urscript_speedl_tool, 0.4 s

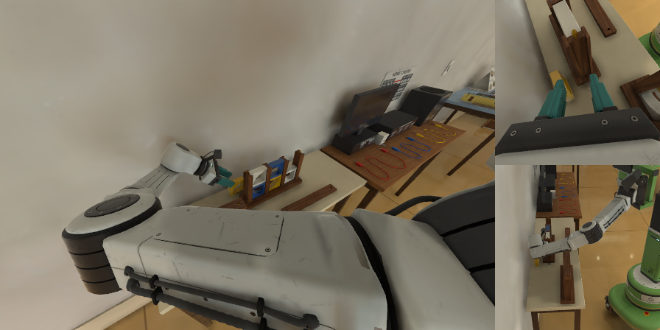R -73 481 462, 67 71 23, 28 5 -96, 41. Base. Head -60 41. Camera 643, 0 66 75, 100 0 0

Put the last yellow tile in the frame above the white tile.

speedl(in_tool([-0.056, -0.095, 0.094, 0.35, -0.02, -0.34]), a=5)
rq_move(144)
set_base([0.000, 0.000, 0.000])
set_head([0.00, 0.00])
